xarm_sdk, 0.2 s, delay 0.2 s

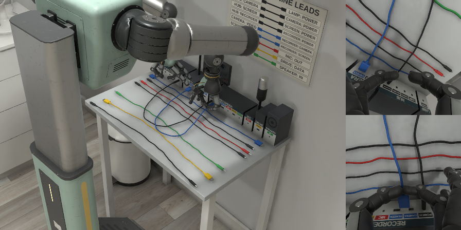R 522 -103 49, -7 -1 -100, 10 100 -1, 0, tips 0 -10 129, 23 78 144, 0 6 131, -23 78 145. L 512 133 88, 5 5 -100, -47 88 1, 14, tips 0 17 129, 23 -102 130, 0 -15 130, -23 -102 129. Base. Camera -669 -1021 1156, 58 54 -61, 70 -72 2
right.set_servo_cartesian([521.7, -102.9, 48.7, -179.2, -3.7, 174.4])
right.set_gripper_position(0)
right.move_thumb(0.0, -10.3, 129.2)
right.move_index(23.0, 78.4, 144.5)
right.move_middle(0.0, 6.1, 131.3)
right.move_ring(-23.0, 78.4, 144.9)
left.set_servo_cartesian([512.0, 132.6, 87.6, 179.1, 4.0, -151.8])
left.set_gripper_position(96)
left.move_thumb(0.0, 17.2, 129.0)
left.move_index(23.0, -102.2, 129.5)
left.move_middle(0.0, -14.8, 130.2)
left.move_ring(-23.0, -102.0, 129.1)
base.move(0.0, 0.0, 0.0)

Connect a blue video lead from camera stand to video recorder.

right.set_servo_cartesian([536.5, -94.3, 32.3, -178.1, -4.8, 174.1])
right.move_thumb(0.0, -4.3, 125.2)
right.move_index(23.0, 77.4, 145.4)
right.move_middle(0.0, -4.9, 124.3)
right.move_ring(-23.0, 77.6, 144.8)
left.set_servo_cartesian([495.1, 188.8, 84.9, 181.1, 7.7, -127.1])
left.set_gripper_position(95)
left.move_thumb(0.0, 17.0, 129.0)
left.move_index(23.0, -102.5, 129.3)
left.move_middle(0.0, -15.3, 130.0)
left.move_ring(-23.0, -102.1, 128.8)
base.move(-0.1, 0.0, 0.0)
